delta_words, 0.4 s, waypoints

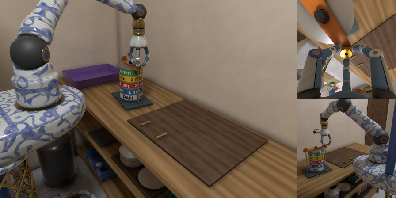R -43 304 1043, 0 100 0, 84 0 -54, 39, tips 0 -27 146, 24 14 147, -24 13 146. Base. Camera 553, 1 43 90, 100 -3 0

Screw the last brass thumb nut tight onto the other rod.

R down 1 ccw 52 close 1t500500500i500500500m500500500 B500500500
